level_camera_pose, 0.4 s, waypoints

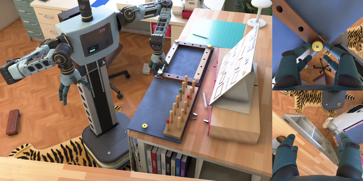R -350 832 887, 0 100 0, 79 0 62, 112, tips 19 -66 131, 19 66 131, -19 66 131, -19 -66 131. L 47 1080 1317, 0 100 0, -93 0 -38, 33, tips 19 24 131, 19 -25 131, -19 -24 131, -19 24 131. Base. Camera 2049, -6 69 73, 100 9 0
R413708472500600500579500562112t500500500i500500500m500500500r500500500 L512770579500600500407500462033t500500500i500500500m500500500r500500500 B500500500

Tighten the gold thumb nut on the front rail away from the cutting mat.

L509770575500600501495501400033t500501500i500499500r500499499 B500501500
